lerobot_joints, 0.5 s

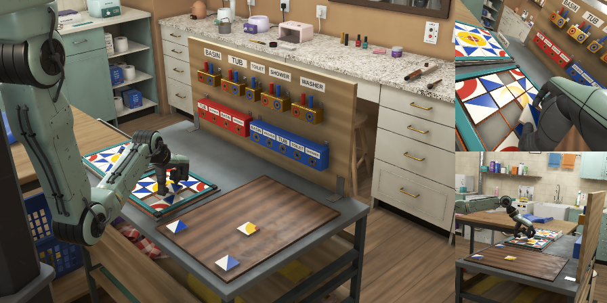R joints -9 2 101 -4 -65 9, 597 87 42, 3 2 -100, 100 2 3, 25, tips 22 26 129, 22 86 131, 8 54 75, -13 51 67. Torso joints 767. Base. Camera -563 -786 893, 78 44 -45, 48 -88 -4
{"j1.pos": -8.8, "j2.pos": 2.1, "j3.pos": 101.1, "j4.pos": -4.2, "j5.pos": -64.9, "j6.pos": 8.7, "grip.pos": 22, "thumb_x.pos": 22.2, "thumb_y.pos": 25.6, "thumb_z.pos": 129.4, "index_x.pos": 22.2, "index_y.pos": 86.3, "index_z.pos": 130.8, "middle_x.pos": 8.2, "middle_y.pos": 53.8, "middle_z.pos": 75.5, "ring_x.pos": -13.4, "ring_y.pos": 51.2, "ring_z.pos": 67.0, "t1.pos": 767.2, "forward.pos": 0.0, "left.pos": 0.0, "turn_left.pos": 0.0}

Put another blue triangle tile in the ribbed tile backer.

{"j1.pos": -22.2, "j2.pos": 15.5, "j3.pos": 83.7, "j4.pos": -22.3, "j5.pos": -67.2, "j6.pos": 40.5, "grip.pos": 9, "thumb_x.pos": 22.8, "thumb_y.pos": 34.6, "thumb_z.pos": 126.9, "index_x.pos": 23.1, "index_y.pos": 77.5, "index_z.pos": 127.8, "middle_x.pos": 8.2, "middle_y.pos": 53.9, "middle_z.pos": 75.4, "ring_x.pos": -13.4, "ring_y.pos": 51.3, "ring_z.pos": 66.9, "t1.pos": 767.2, "forward.pos": 0.0, "left.pos": 0.0, "turn_left.pos": 0.0}
